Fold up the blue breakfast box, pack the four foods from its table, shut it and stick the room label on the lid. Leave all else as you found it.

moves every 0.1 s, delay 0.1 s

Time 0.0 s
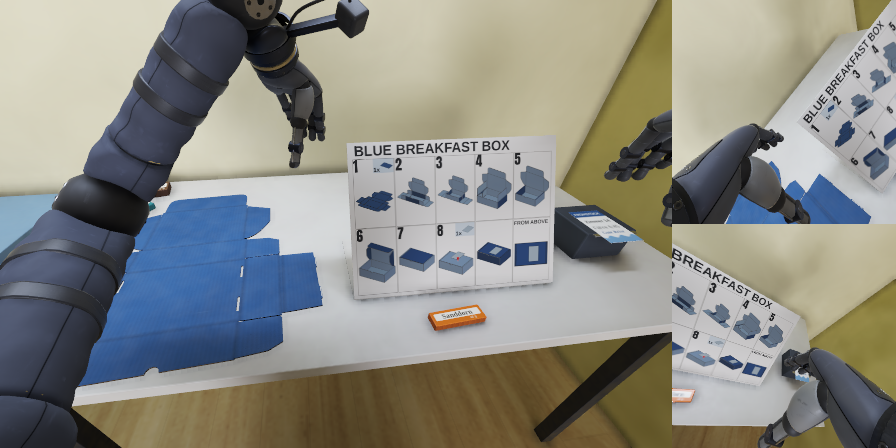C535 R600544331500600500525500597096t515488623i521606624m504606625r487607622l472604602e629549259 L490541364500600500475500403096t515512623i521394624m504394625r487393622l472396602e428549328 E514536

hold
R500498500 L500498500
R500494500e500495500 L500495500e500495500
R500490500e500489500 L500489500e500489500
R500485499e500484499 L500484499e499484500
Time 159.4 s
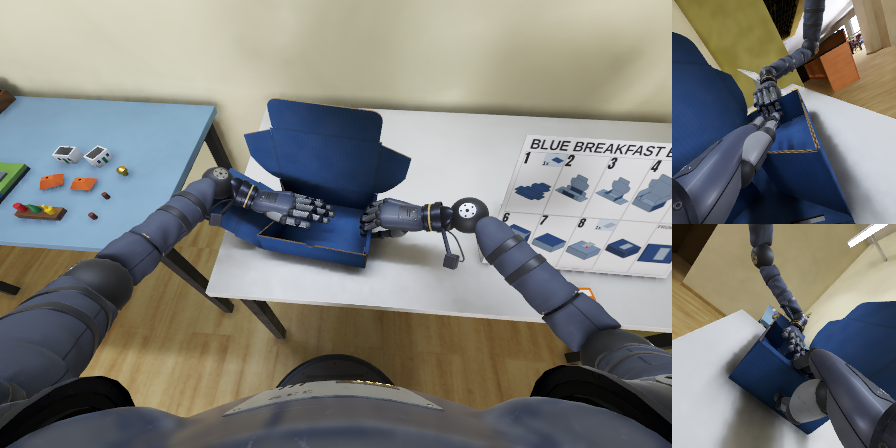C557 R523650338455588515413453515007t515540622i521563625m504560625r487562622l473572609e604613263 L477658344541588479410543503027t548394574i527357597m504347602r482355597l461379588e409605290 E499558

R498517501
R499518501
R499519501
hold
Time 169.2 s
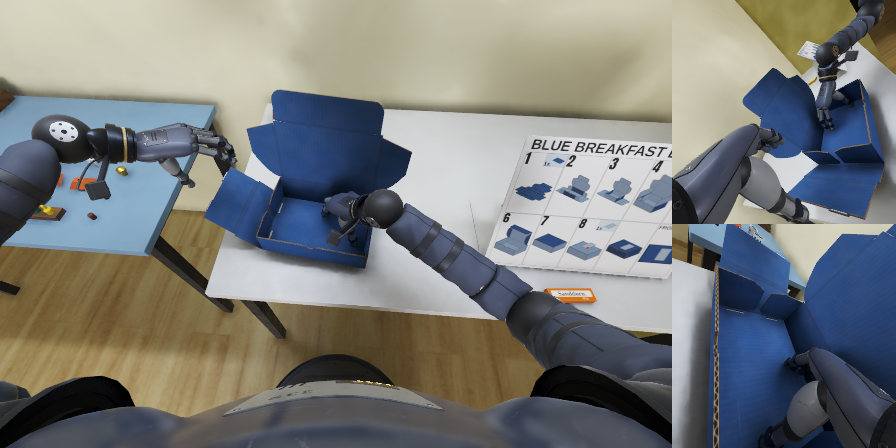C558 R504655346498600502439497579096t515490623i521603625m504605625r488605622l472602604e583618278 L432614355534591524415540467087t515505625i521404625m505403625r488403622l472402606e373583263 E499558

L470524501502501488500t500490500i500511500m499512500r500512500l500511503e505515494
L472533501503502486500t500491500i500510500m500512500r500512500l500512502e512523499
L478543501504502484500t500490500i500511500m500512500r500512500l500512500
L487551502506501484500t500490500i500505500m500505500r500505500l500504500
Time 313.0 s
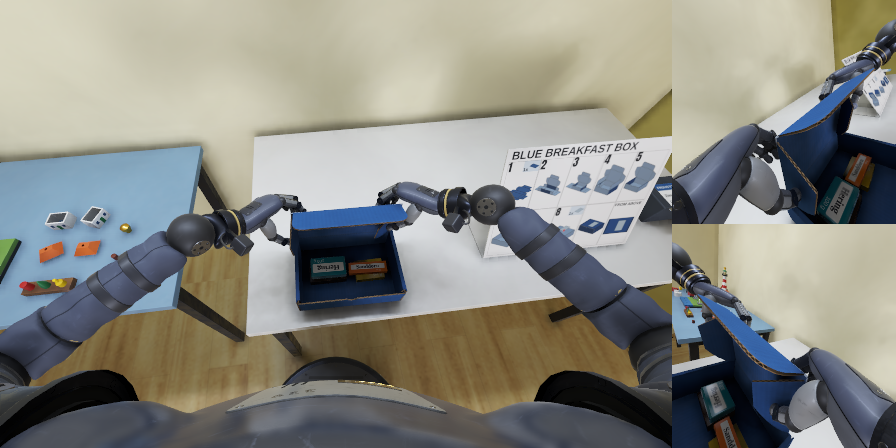C558 R530637340450587495442471576026t515524625i521566626m504564625r488560622l473562609e615604261 L479637334550586505459529413053t515489624i521421625m504421625r488420622l472418609e386605256 E500558

Lt502501500
R500501498 L500501499t502500500
R500503494t501501500i500499500 L502503495t502499500
R500505490 L504504490t502498500
R501505488 L504504488t502498500
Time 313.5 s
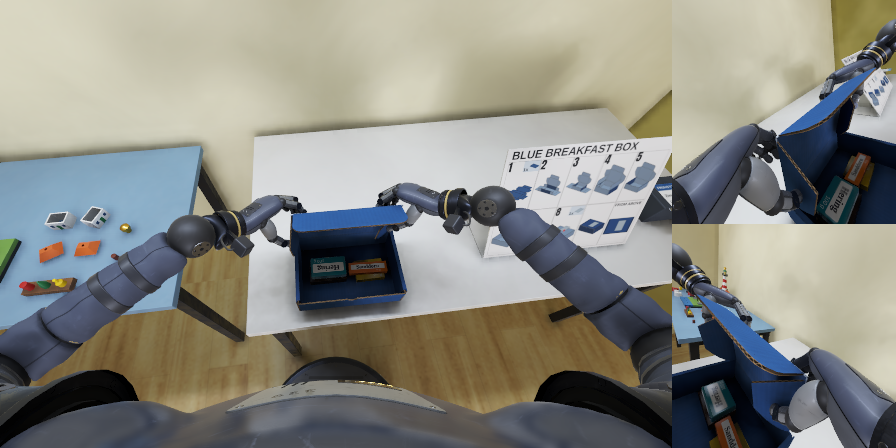C558 R530638338450587495442471576027t515524625i521567626m504565626r488560622l473562609e616604259 L479638333550586505459529413053t515489624i521421625m504421625r488420622l472418609e386606254 E500558

R501504488 L503503488t502497500
R501505488 L503504489t501497500
R501506488 L502505489
R500506488 L502505489t501498500
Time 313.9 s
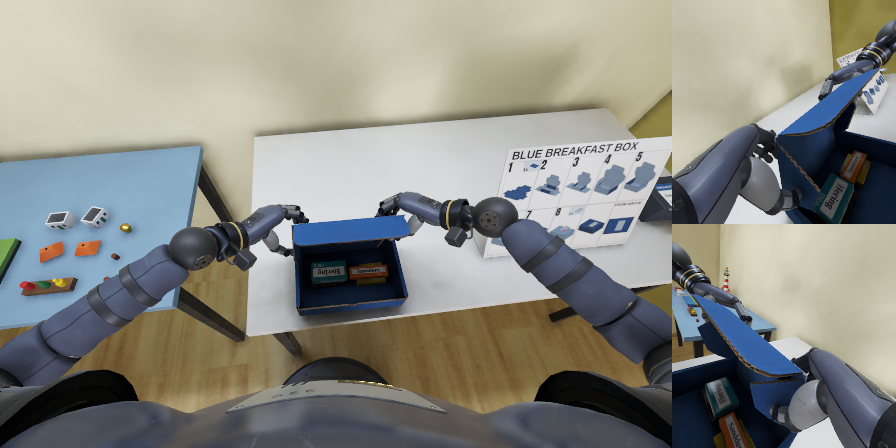C558 R530640334450587495442471576028t515524625i521568626m504565626r488560622l473561609e618603255 L480640328550586505459529413051t516487624i521421625m504421625r488420622l472418609e386607250 E500558

R500505489 L502505490t501498500
L501503494
R500502498
hold
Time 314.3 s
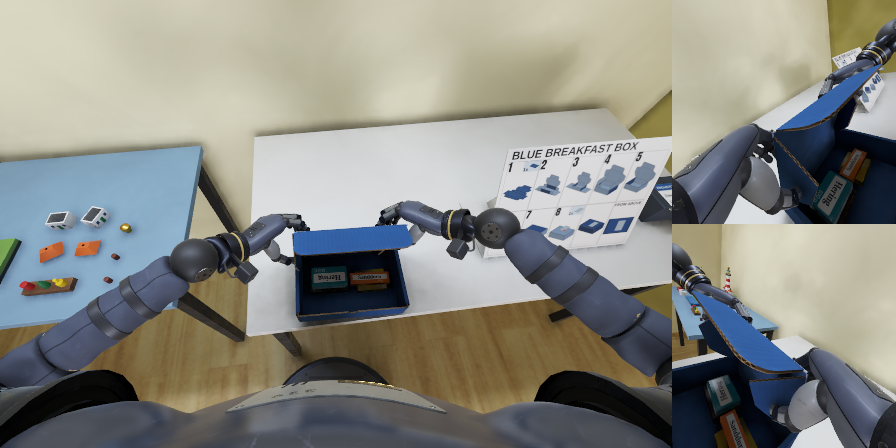C558 R531641330450587495442471576028t516523625i521568626m504565626r488560622l473561609e618603253 L481642325550586505459529413049t516485624i521421625m504421625r488420622l472418609e386607248 E500558

hold
R501501499497504506500i500498500 Lt500500501
R502501499495509512500t500501500i500499500
R502501499495510514500t500499500i500501500m500501500r500501500l500501500
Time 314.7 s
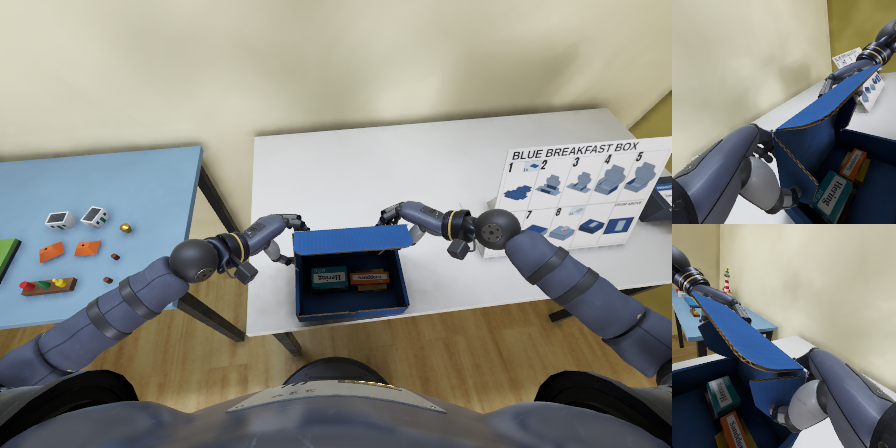C558 R531641330445583495447470579028t515523625i521569627m504565626r488560622l473561609e619603250 L481642324550586505459529413049t515485625i521421625m504421625r488420622l472418609e386607248 E500558

R501501499495510514500i500499500
R501501500494511514500t501498500i500501500m500502500r500502500l500502500 Lt501499499
R501501500494511515500t500505499i500494498m500499499r500502500l500503500
R501501499495510515500t501511498i500491498m500497499r500498500l500499500 Li501501500
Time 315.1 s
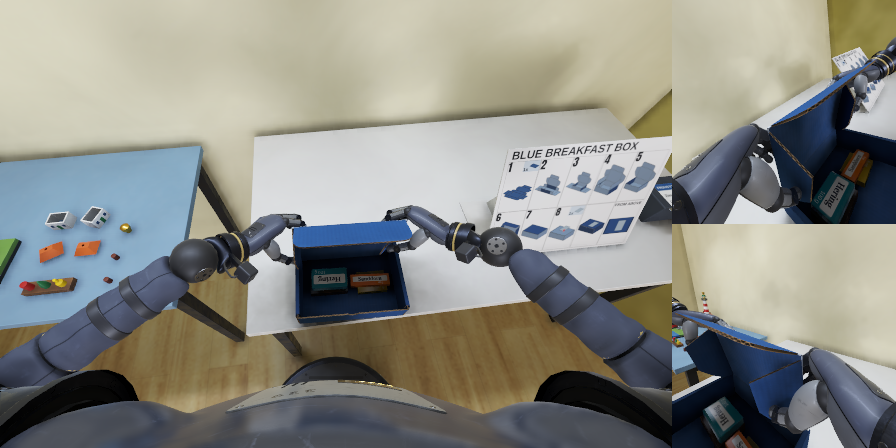C558 R531641330428569499468468589032t515521625i521570627m504566625r488562622l473563609e616607242 L480641325550586505459529413049t515485625i521420625m504421625r488420622l472418609e386607248 E500558

R502501499495510514500t502517497i500489498m500496499 Lt501500500
R501500499495510514500t503524493i500486496m500494498
R501500499495509513500t503526491i499484495m500494498
R500500500497506508500t501515495i499488496m500496499 Li500502500
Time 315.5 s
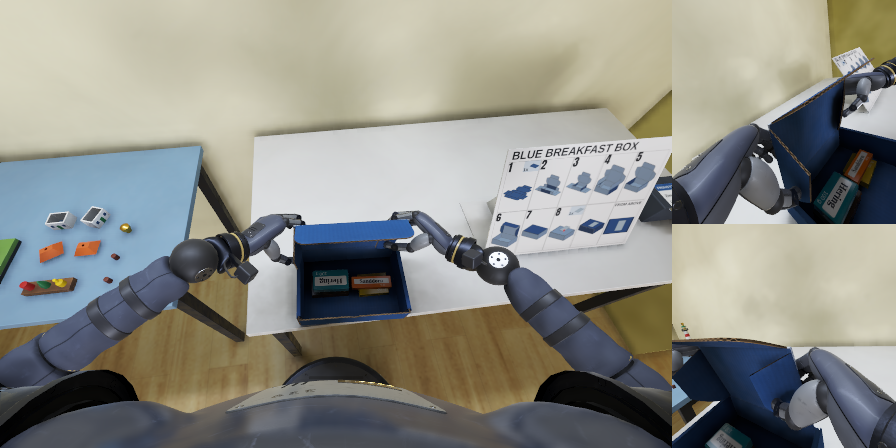C558 R531641330415552506489470595007t516538621i521560624m504560623r488560622l473562609e609613233 L481642325550586505459529413050t515485624i522420625m504421625r488420622l472418609e386607248 E500558

R499499502t500507498i500490497m500498500r500498500l500498500 Li500501500
R500498502t500507498m500498500
R500499502t501512495i500488495m500497499l500498500 Lt501500500i499501500
Rt502517493i499487495m500497499
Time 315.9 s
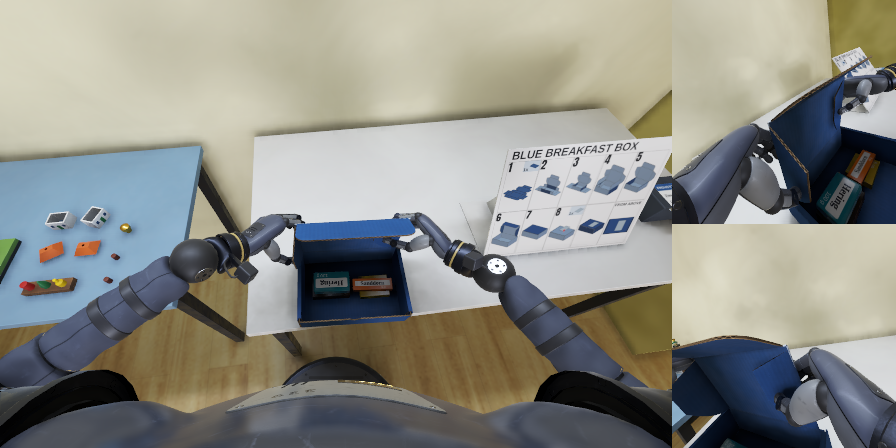C558 R531641330413548508493471596004t515539622i521558624m504557623r488558622l472560609e608614233 L481642325550586505459529413050t515485624i521421625m504421625r488420622l472418609e386607248 E500558

Rt502521490i499485493m500496498 Lt500501500
R500499500t503524488i499483492m501495497
Rt503527486i500480491m501493497
hold
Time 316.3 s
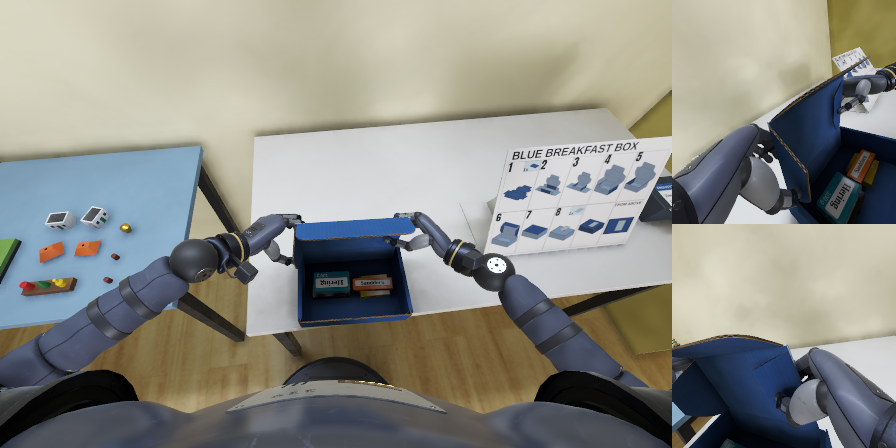C558 R531641331413548508493471596002t515540621i519558624m504557623r488558622l472559609e608614233 L481642325550586505459529413050t515486624i521421625m504421625r488420622l472418609e386607248 E500558

Rt503528485i498477490m500490496r500497500l500497500 Lt500499500
Rt501530484i494478490r500496500l500496500
hold
Ri496477489m501490495r501494497 Lt501498501i500499500
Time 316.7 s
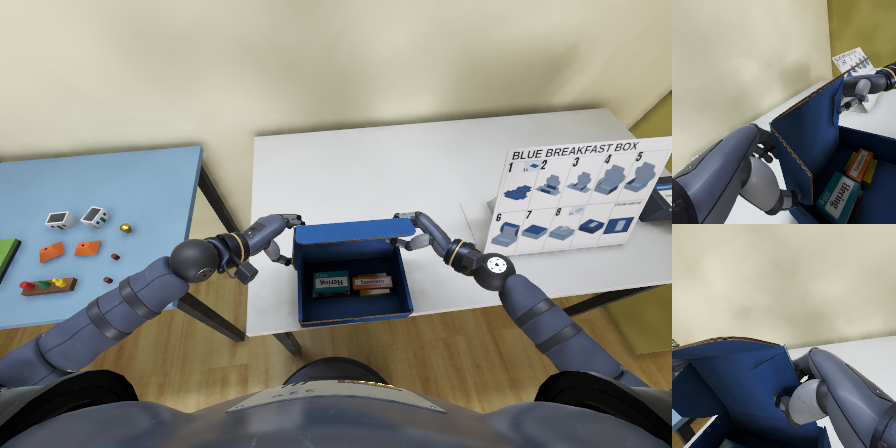C558 R531640331413548508493471596002t516540622i522558625m504556623r488555622l472556609e609613233 L481642325550586505459529413050t514486624i521421625m504421625r488420622l472418609e386607248 E500558

Rt501523489i499480491m501491496 Lt502499501
R499499500t502524489i499479491r500496498 L500499501
R499499503498500500500t502528486i500478490m500490495 L500499503t502499500
R499500507495500500500t503530484i502477489 L501500507
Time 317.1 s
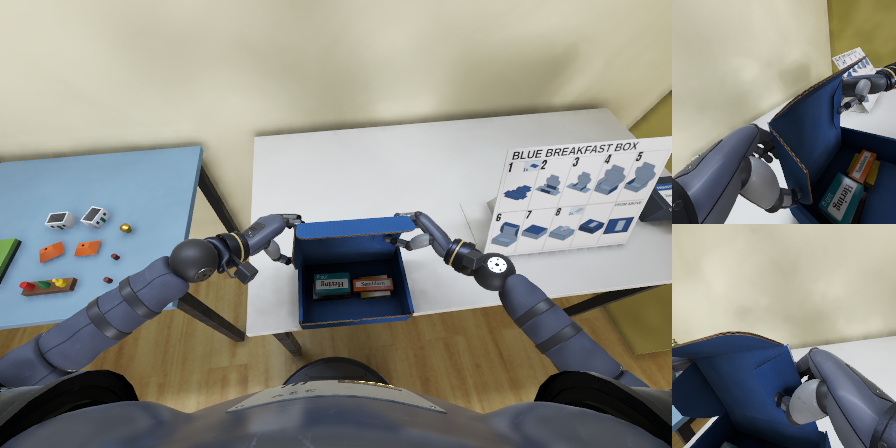C558 R531640331413548508493471596002t515540622i519557625m505556623r488553621l472555609e609613234 L480641325550586505459529413051t515486625i521421625m504421625r488420622l472418609e386607249 E500558

R498500515492499499500e515487528 L501500514
R498499521491499499500i498478489e516485537 L501499520t501497499
R499499524492500499500e509489534 L500499524
R499499525494500499500e501495528 L499499525
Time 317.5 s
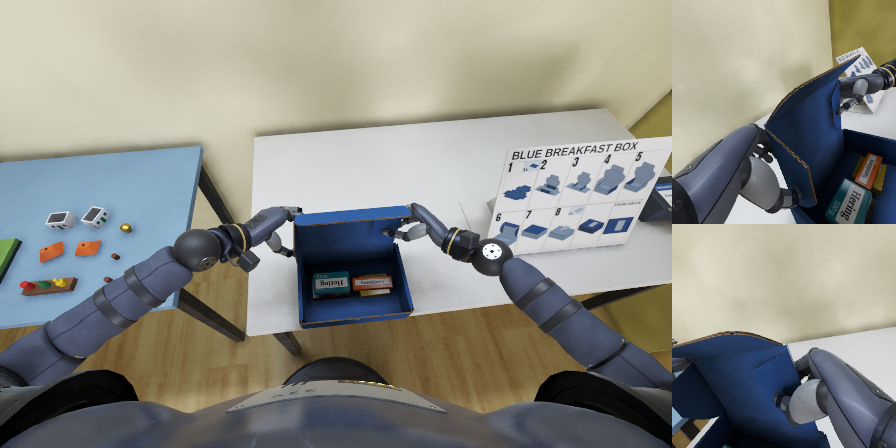C558 R530640338413549501492483598002t516540622i521557625m504555623r487553621l472555609e614608248 L481641332550586505459529413050t515486624i521421625m504421625r488420622l472418609e388607255 E500558

R498499524497500499500e495499523 L499498524t501498500
R498499523498500500500 L499498523
R498499524m501489494r501495498 L499499523
R498500524499501500500 L499499524
